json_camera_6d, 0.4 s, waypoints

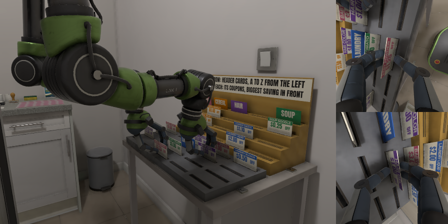R 119 126 747, 39 73 55, 77 -59 24, 20, tips 0 -13 146, 12 24 146, -12 24 146. L -36 122 780, 54 78 30, -67 62 -40, 20, tips 0 12 145, 12 -25 146, -12 -25 146. Base. Camera 305, -1 -98 -20
{"right": {"position": [0.119, 0.126, 0.747], "rotation": [-0.505, -0.331, 0.797, 0.768, -0.594, 0.240], "gripper": 0.020, "thumb": [0.000, -0.013, 0.146], "index": [0.012, 0.024, 0.146], "middle": [-0.012, 0.024, 0.146]}, "left": {"position": [-0.036, 0.122, 0.780], "rotation": [0.503, -0.012, -0.864, -0.674, 0.620, -0.401], "gripper": 0.020, "thumb": [0.000, 0.012, 0.145], "index": [0.012, -0.025, 0.146], "middle": [-0.012, -0.025, 0.146]}, "base": [0.000, 0.000, 0.000]}

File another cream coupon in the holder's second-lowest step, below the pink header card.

{"right": {"position": [0.120, 0.126, 0.746], "rotation": [-0.505, -0.331, 0.797, 0.768, -0.595, 0.240], "gripper": 0.020, "thumb": [0.000, -0.013, 0.146], "index": [0.012, 0.024, 0.146], "middle": [-0.012, 0.025, 0.147]}, "left": {"position": [-0.036, 0.122, 0.779], "rotation": [0.503, -0.012, -0.864, -0.674, 0.620, -0.401], "gripper": 0.011, "thumb": [0.000, 0.004, 0.142], "index": [0.012, -0.020, 0.146], "middle": [-0.012, -0.020, 0.146]}, "base": [0.000, 0.000, 0.000]}
